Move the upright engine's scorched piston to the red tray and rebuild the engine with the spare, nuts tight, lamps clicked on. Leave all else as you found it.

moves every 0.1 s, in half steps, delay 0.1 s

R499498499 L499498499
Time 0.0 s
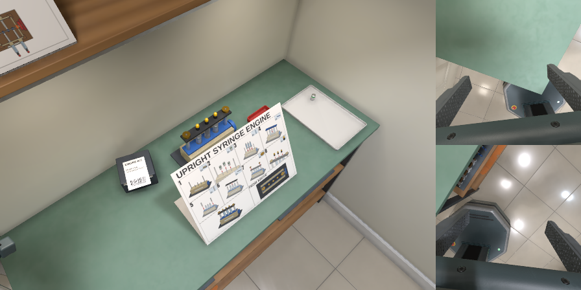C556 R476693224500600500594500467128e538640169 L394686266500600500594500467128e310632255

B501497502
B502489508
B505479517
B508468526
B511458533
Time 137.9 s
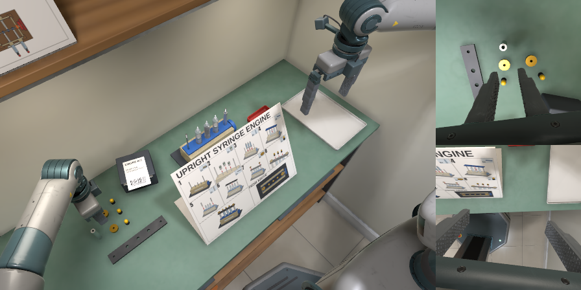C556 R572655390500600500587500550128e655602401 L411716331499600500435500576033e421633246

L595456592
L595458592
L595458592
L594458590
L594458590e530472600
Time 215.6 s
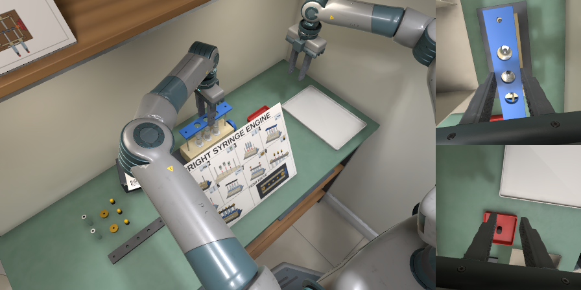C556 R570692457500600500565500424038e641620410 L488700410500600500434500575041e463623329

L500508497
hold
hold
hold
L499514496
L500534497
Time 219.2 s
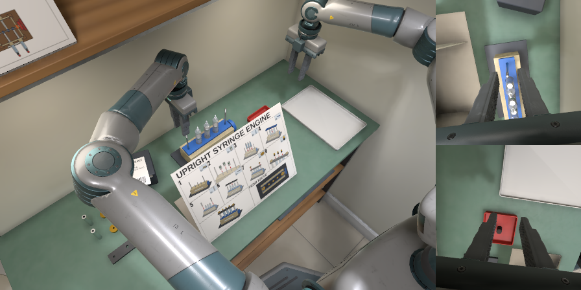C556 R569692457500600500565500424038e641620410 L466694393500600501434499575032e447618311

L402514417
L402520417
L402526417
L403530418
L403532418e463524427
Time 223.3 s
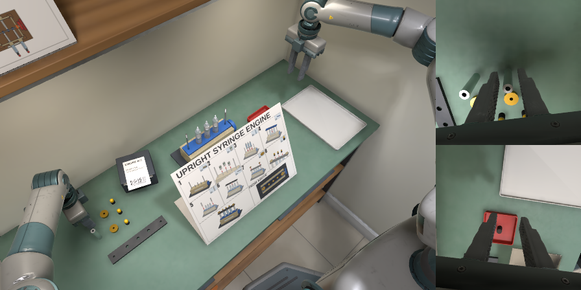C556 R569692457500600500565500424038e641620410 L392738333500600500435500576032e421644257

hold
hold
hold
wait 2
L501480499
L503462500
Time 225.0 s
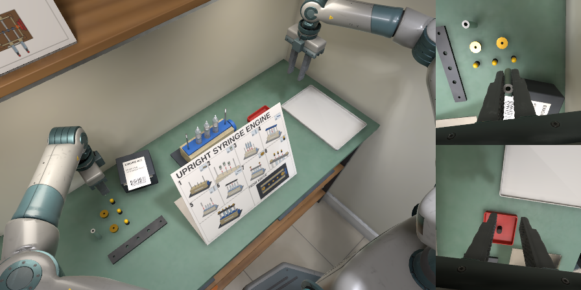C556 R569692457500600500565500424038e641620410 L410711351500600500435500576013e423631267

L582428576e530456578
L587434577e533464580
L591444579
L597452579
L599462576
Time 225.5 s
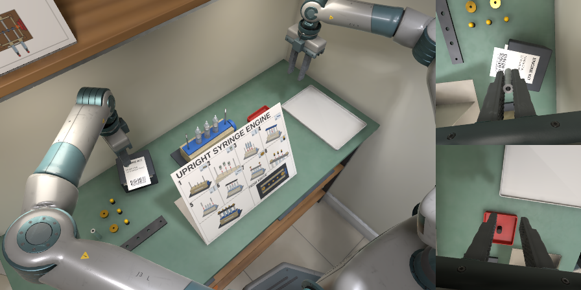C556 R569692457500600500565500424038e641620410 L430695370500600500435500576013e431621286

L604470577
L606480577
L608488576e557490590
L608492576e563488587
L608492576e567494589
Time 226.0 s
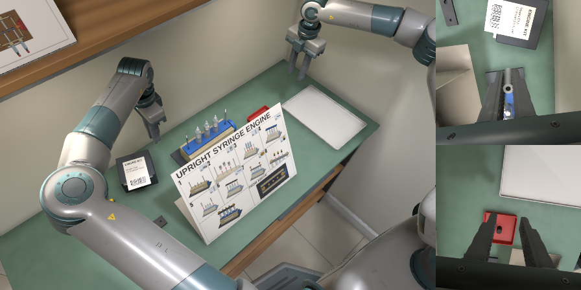C556 R569692457500600500565500424038e641620410 L451691386500600499435500576013e439618301

L606492574
L608492573
L608492573
L608492576
L606492574
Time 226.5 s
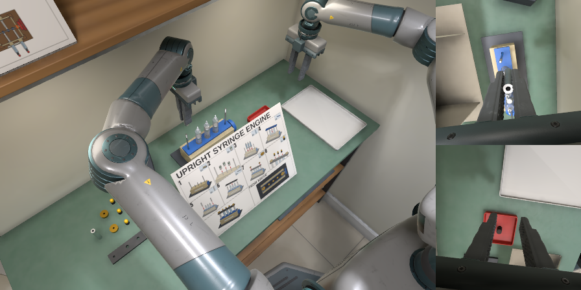C556 R569692457500600500565500424038e641620410 L476689404500600499435501576013e458617323

L606492574
L605492573
L601494569
L581494555
L557496537
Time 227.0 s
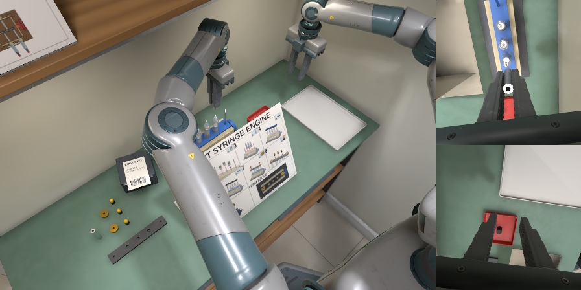C556 R570692457500600500565500424038e641620410 L497688420500600499435501576013e476619337

L530496518
hold
hold
hold
hold
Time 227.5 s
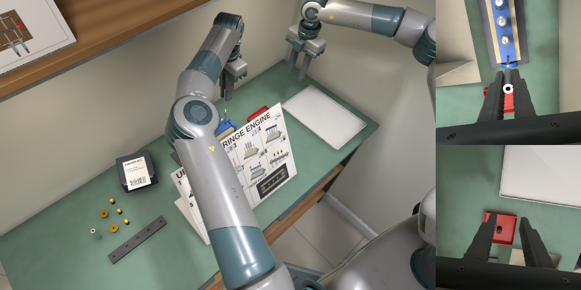C556 R569692457500600500565500424038e641620410 L505688425500600500435500576013e485620341

hold
hold
hold
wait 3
L499498493
L496498493
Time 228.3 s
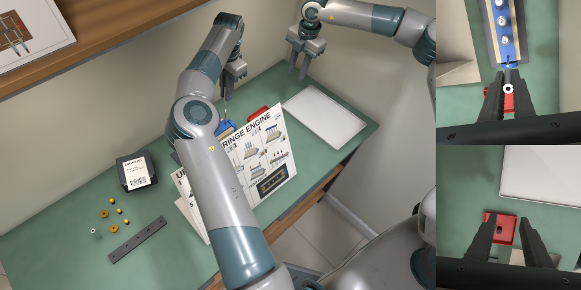C556 R570692457500600500565500424038e641620410 L505688425500600500435500576013e485620341

hold
L497498494
hold
hold
L500512497
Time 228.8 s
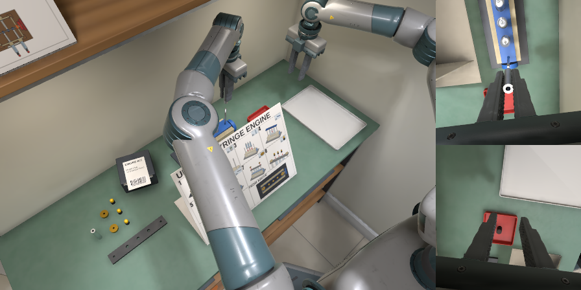C556 R570692457500600500565500424038e641620410 L504688425500600500435500576013e484620341

L500526497
L500538497
L500536497
L499528496
L500518494
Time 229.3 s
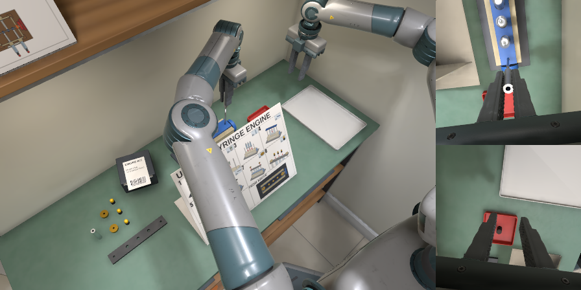C556 R570692457500600500565500424038e641620410 L504694425500600500435500576013e484623342

L500512494
L500510497
L500508497
hold
hold
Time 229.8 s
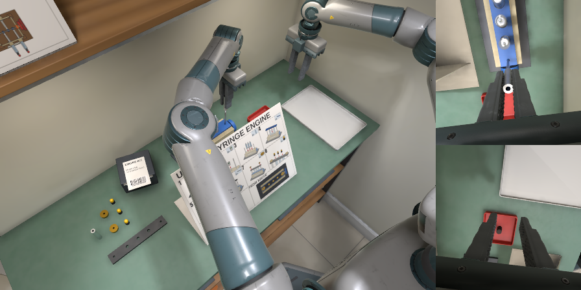C556 R570692457500600500565500424038e641620410 L505697425500600500435500576013e483625342

hold
hold
L499512496
L499530496
L499554496e504530507
L499570496
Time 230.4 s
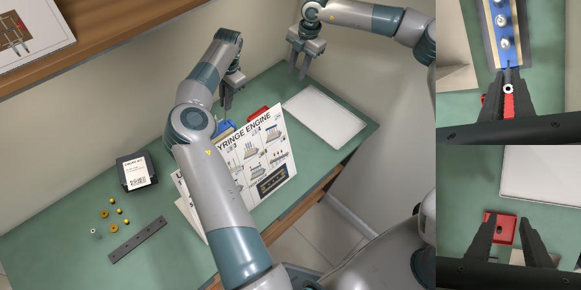C556 R570692457500600500565500424038e641620410 L505700425500600500435500576013e483627342

L500578497
L500578497
L500564497
L499544496
L499522496
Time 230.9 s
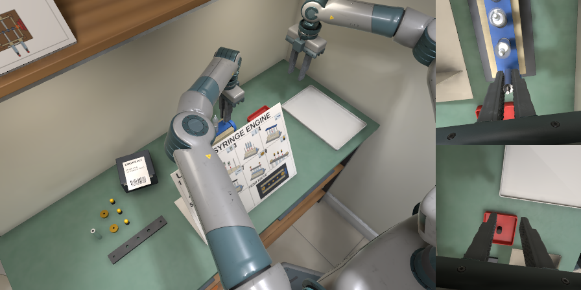C556 R570692457500600500565500424038e641620410 L505717425500600500435500576013e483636343

hold
hold
hold
L499498496500500500519
hold
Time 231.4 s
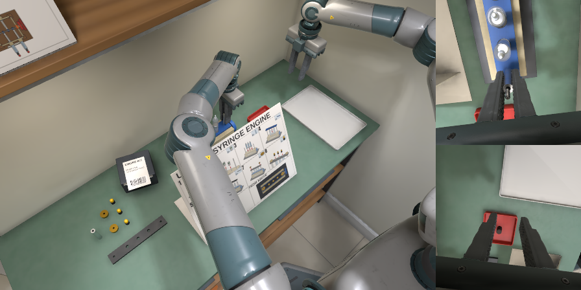C556 R570692457500600500565500424038e641620410 L505718425500600500435500576013e482636343

hold
L500498497
L501490496
L501474496
L500444497
L500412497
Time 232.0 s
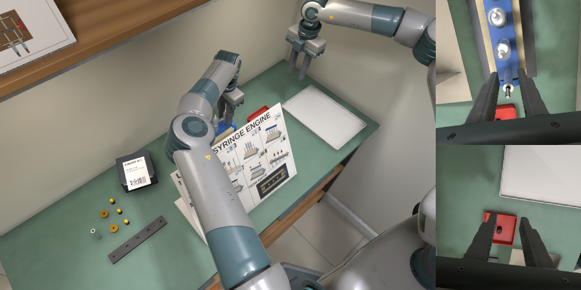C556 R570692457500600500565500424038e641620410 L505717425500600500435500576032e482636343

L500392497
L500392494
L491412486
L480438475
L459464456
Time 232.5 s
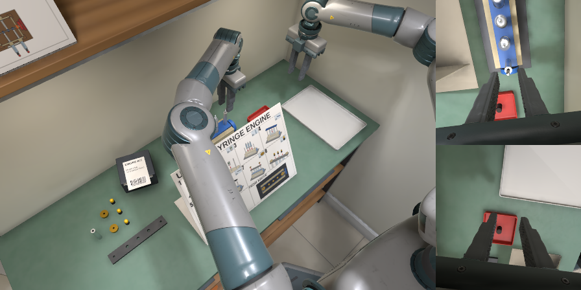C556 R570692457500600500565500424038e641620410 L504696424500600500435500576032e481623340

L439482437
L423494421e409482438
L413498411e405482428
L410500406
L408500403
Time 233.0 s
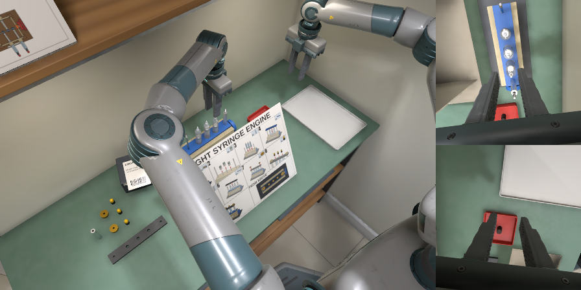C556 R569692457500600500565500424038e641620410 L489693410500600501435499576032e461618326

L408500403
L406502401
L408502403
L406504404
L408506406e437506410
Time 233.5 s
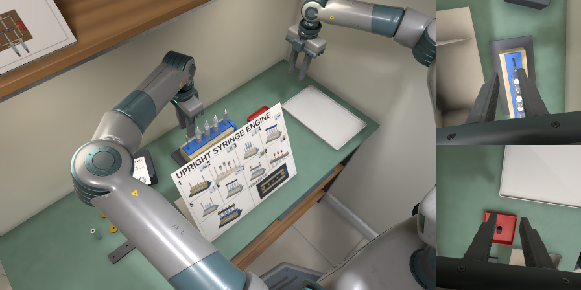C556 R569692457500600500565500424038e641620410 L469694389500600501435499576032e442617305

L409514404e443510410
L409522404e447514408
L410528406
L411530408
L411532408
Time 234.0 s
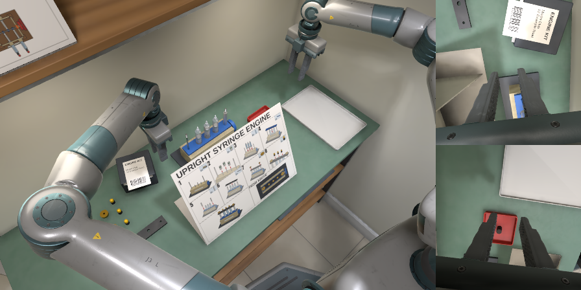C556 R569692457500600500565500424038e641620410 L451697371500600500435500576032e432619287

L412534407
L412534407
L412534407e476526414
L413532408e481522417
L413532408
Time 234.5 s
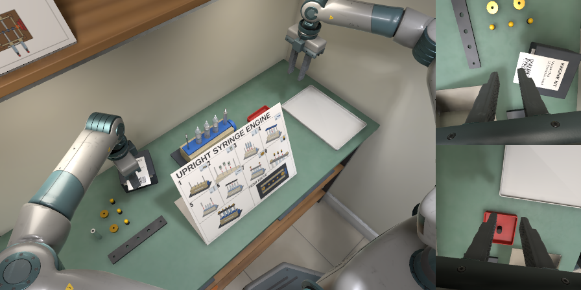C556 R569692457500600500565500424038e641620410 L429706349500600500435500576032e423627262

L413532408
L413534408
L412532410
L420534418
L436538431e498520456
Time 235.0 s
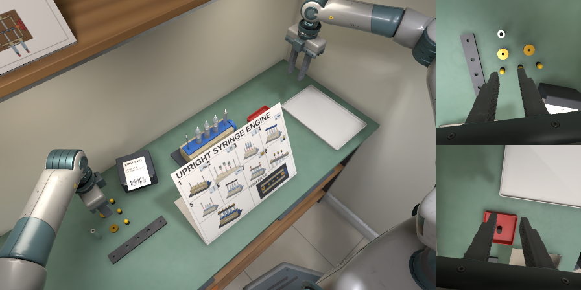C556 R569692457500600500565500424038e641620410 L411713331500600500435500576032e421632247

L456542451
L474542472
L490534487
hold
L501506499
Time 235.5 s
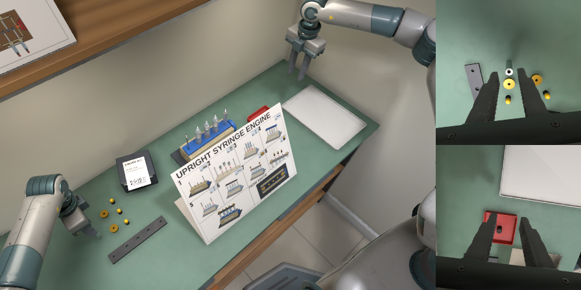C556 R569692457500600500565500424038e641620410 L401722321500600500435500576032e421637240

hold
hold
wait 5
L504496501
L506496503
hold
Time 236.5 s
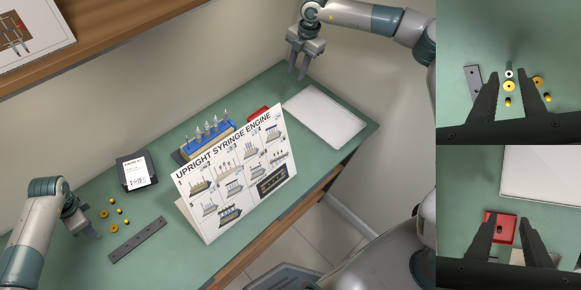C556 R569692457500600500565500424038e641620410 L401723321500600500435500576032e421637240

hold
hold
L501510499
L501528499
L501554499
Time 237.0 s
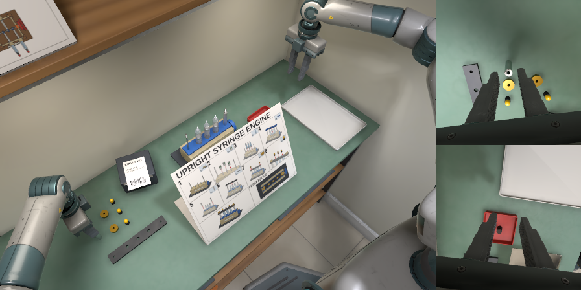C556 R569692457500600500565500424038e641620410 L402724321500600500435500576032e421637240

L501572499
L501570499
L501554499
L503528500
hold
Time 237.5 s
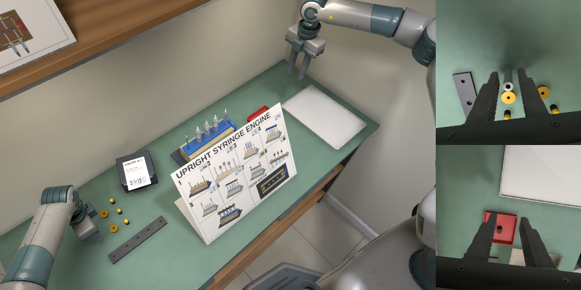C556 R569692457500600500565500424038e641620410 L402738322500600500435500576032e420642243

hold
L503498497501500501476
hold
L501498499
hold
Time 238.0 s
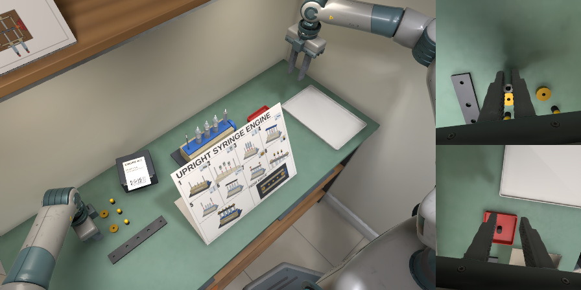C556 R569692457500600500565500424038e641620410 L402738321500600500435500576013e420642243

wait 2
L501480499e500488508
L501458499
L501424499
L504398499
L507390501
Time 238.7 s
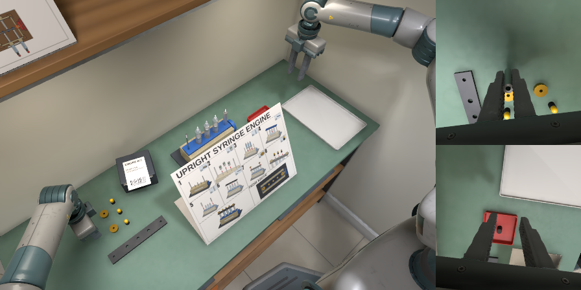C556 R569692457500600500565500424038e641620410 L401733321500600501435499576013e421639241

L513402507
L526424523
L541444541e502470541
L561454563
L577456579
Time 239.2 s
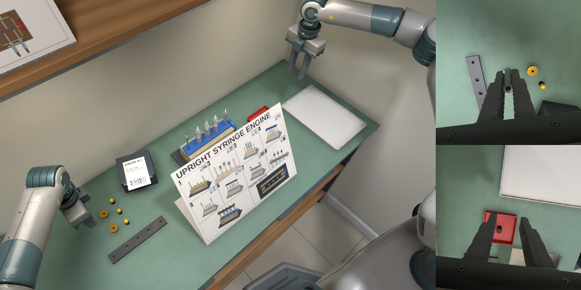C556 R569691457500600500565500424038e641620410 L406713326500600501435499576013e421632244

L587456589
L589456592
L589456592e515470596
L589456592e520466599
L589456592e524468600
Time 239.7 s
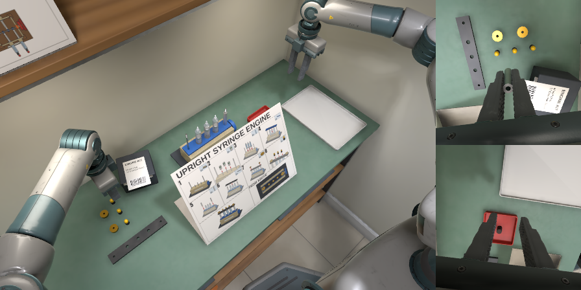C556 R569692457500600500565500424038e641620410 L424703346499600500435500576013e424625263

L589456592e530470603
L589456592e534472605
L589456592e540472604
L589456592e546474604
L589458592e551476604
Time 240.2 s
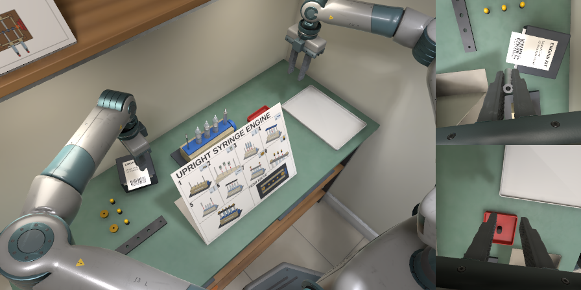C556 R569692457500600500565500424038e641620410 L444694366500600500435500576013e431618284

L591464593e557480604
L591470593
L592480592
L588488587
L571494570
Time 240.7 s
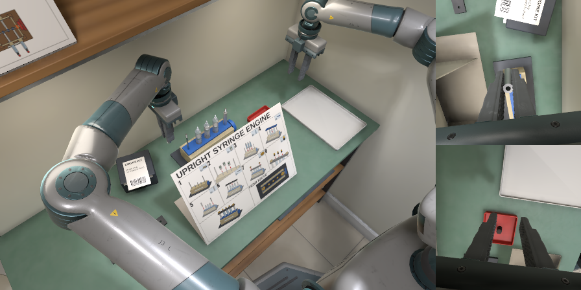C556 R569692457500600500565500424038e641620410 L461688385500600500435500576013e441615302

L551496551
L527498527
L511498508501500499500
hold
hold
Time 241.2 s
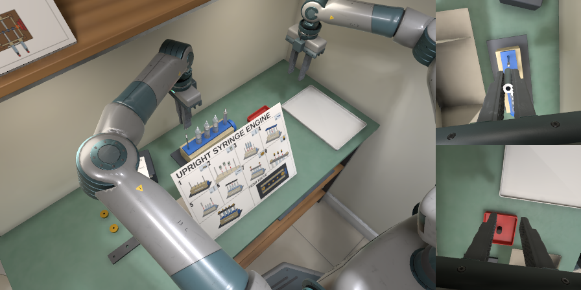C556 R570692457500600500565500424038e641620410 L472688396500600500435500576013e450615313

hold
hold
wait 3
L496500496
hold
hold
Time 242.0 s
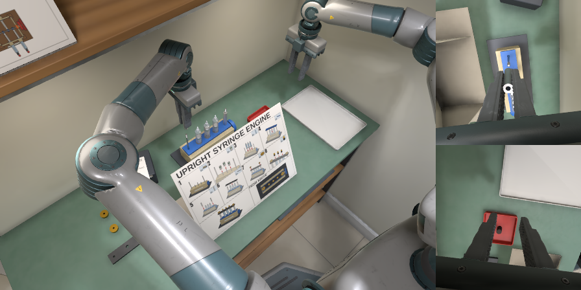C556 R570692457500600500565500424038e641620410 L472688396500600500435500576013e449615313

hold
hold
L501512496
L501526496
L500536497
L500536497
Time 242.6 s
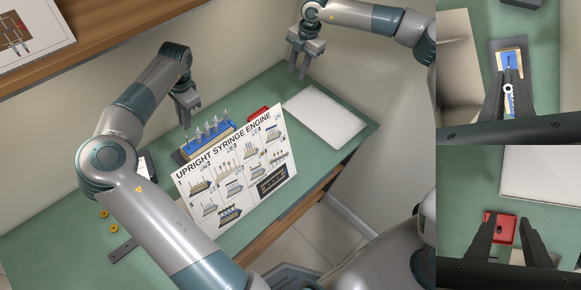C556 R570692457500600500565500424038e641620410 L471690396500600500435500576013e449616313

L500528497
L500520497
L501512499
L501510499
L500508497
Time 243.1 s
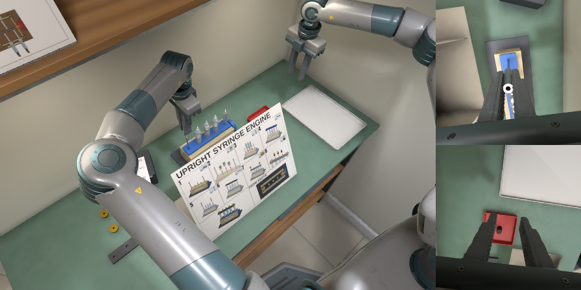C556 R569692457500600500565500424038e641620410 L471696396500600500435500576013e448620314

L500504497
hold
hold
L500512497e506504508
L500528497
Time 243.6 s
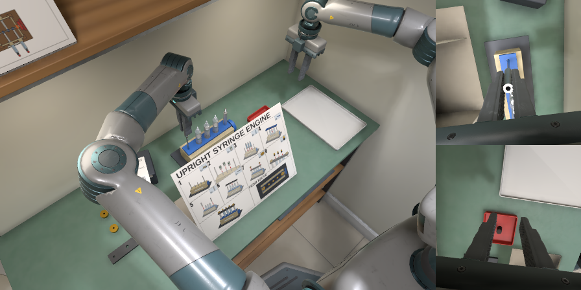C556 R570692457500600500565500424038e641620410 L471698396500600500435500576013e448620314

L500552497
L500570497
L500582497
L500580497
L500564497
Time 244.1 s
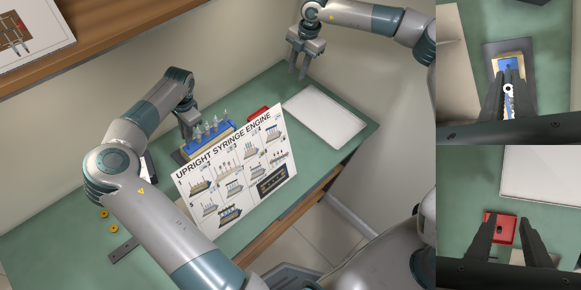C556 R569692457500600500565500424038e641620410 L471713396500600500435500576013e448628315

L500542497
L500522497
hold
hold
hold
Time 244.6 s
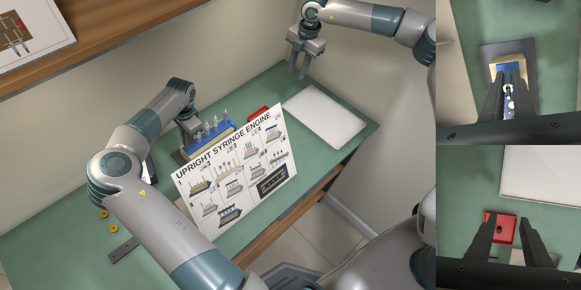C556 R570692457500600500565500424038e641620410 L471718396500600500435500576013e447631316

hold
L500500497500500500520
hold
hold
hold
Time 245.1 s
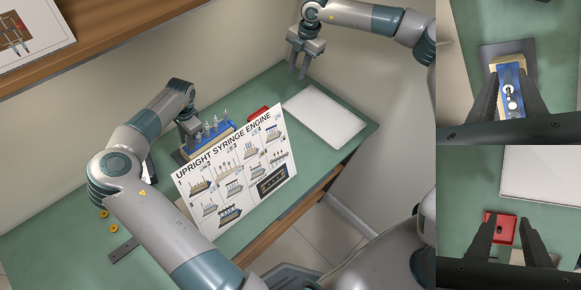C556 R569692457500600500565500424038e641620410 L471719396500600500435500576033e447631316

L500488497
L500474497
L500446497
L500414497
L500394497
L501394496e513444499
